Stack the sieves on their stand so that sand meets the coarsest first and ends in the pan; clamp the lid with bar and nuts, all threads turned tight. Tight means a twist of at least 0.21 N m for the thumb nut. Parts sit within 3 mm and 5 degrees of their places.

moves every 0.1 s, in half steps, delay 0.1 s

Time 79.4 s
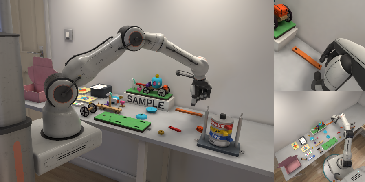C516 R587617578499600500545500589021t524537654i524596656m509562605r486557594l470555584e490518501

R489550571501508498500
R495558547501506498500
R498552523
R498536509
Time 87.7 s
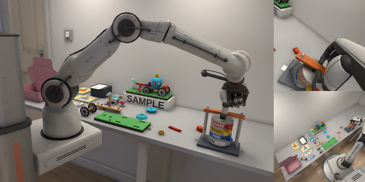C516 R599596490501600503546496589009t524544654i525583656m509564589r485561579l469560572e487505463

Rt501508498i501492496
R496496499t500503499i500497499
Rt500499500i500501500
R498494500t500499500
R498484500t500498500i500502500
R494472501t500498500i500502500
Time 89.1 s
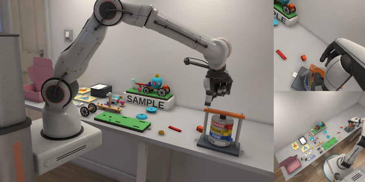C516 R577587498502600502546497589026t524533654i523599657m509562604r486556590l469557582e467489466

R406530534r500500503
R405530532l500499502
R407534532499498502500r500501502
R411538533
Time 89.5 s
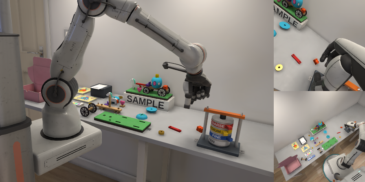C516 R557594505501600501545498589026t524533654i523599657m509562605r486556593l469556584e453483469

R423544530l501500501
R432548524
R441558519l501500500
R449564517498498500500
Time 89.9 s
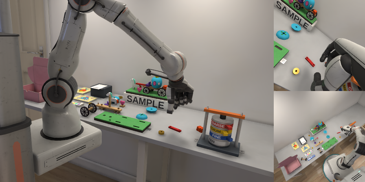C516 R542605510501600501545499589026t524533654i523599657m509562605r486557594l470556585e447481470

R458574515
R470578512
R479582507
R487576505
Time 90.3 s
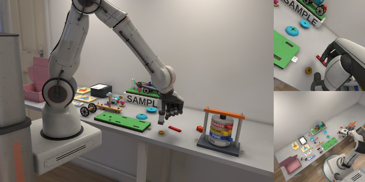C516 R535622513500600500544500590026t524533654i523599657m509562605r486557594l470556585e453483471

R494558501
R498538499
R500518498
hold
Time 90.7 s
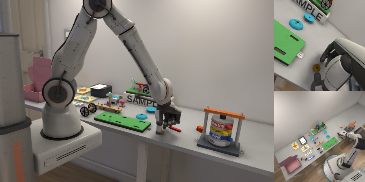C516 R534632513500600500544500590026t524533654i523599657m509562605r486557594l470556585e460486472

R500498500
hold
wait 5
R499506502500500502500t501507500i501494500
R497512503t501513500i502488500
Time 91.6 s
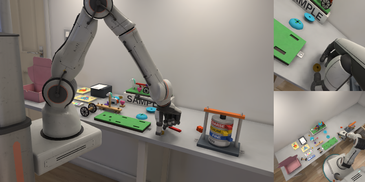C516 R534632513501600500544500590026t524533654i523599657m509562605r486557594l470556585e461486472

R496516501t501513500i502488500
R496516499i500494500
R498510499t500493500i500499499
Rt500496499i500496498m500500499r500500498l500500499
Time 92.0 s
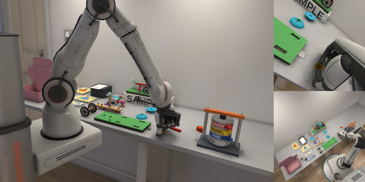C516 R533635514500600500544500590010t524544655i525589657m509562605r486557594l470556585e463487473

Rt500500498i501494497m500499495r500500496l500500496
Rt500505498i501493497r500500496l501500496
Rm500500495r500500496l501501496
Rt501508498i501493498m500500495r500500496l501501496
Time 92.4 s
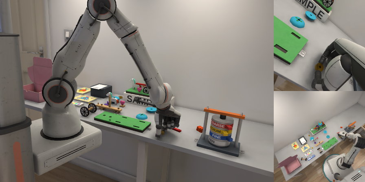C516 R533636514500600500544500590012t524541654i525586655m509561601r486557590l470556581e463488473

Rr500500496
Ri501493498m500500496r500501496l500501497
R500496500m500500496r500501496l500501497
R500484500m500500496r499501496l500501497
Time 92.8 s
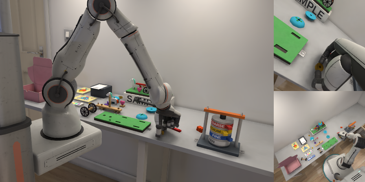C516 R533635514500600500544500590011t524541654i525585656m509561595r486557585l470557577e463487473

R500466500m500500496r499501496l500501497
R502440500
R503422497m500502498r500502498l500501498
R511410493
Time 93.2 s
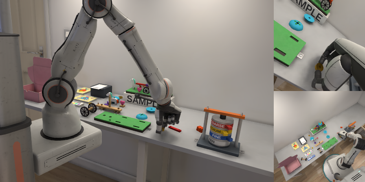C516 R534626514500600500544500590011t525541654i525585656m509562591r486558581l469559574e454484472

R516412492
R526416489m500501499r499502499
R534420487
R539426484
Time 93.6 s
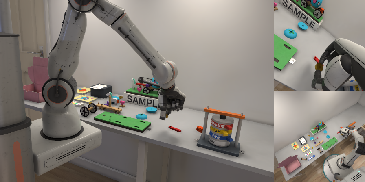C516 R539608512500600500544500590012t525541654i525585656m509564590r486560580l469559573e446481470

R546434480
R552442478
R560448476
R568452474
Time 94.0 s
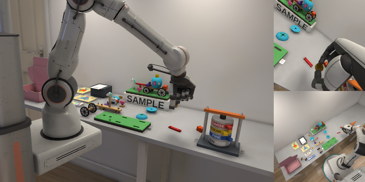C516 R549594507500600500544500590012t525541654i525585656m509564589r485561580l469559572e449482469

R574460473
R581464469
R586470466
R592476462
